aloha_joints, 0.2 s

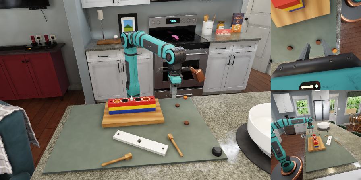R joints -42 -6 99 -1 86 -66, 467 356 104, 1 -1 -100, -95 -31 -1, 40. Base. Camera 1345 391 610, -84 -25 -48, -25 97 -5
[-0.724, -0.098, 1.727, -0.012, 1.508, -1.159, 0.37, 0.000, 0.000, 0.000]

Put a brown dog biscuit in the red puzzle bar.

[-0.777, -0.081, 1.776, -0.005, 1.439, -1.107, 0.37, 0.000, 0.000, 0.000]
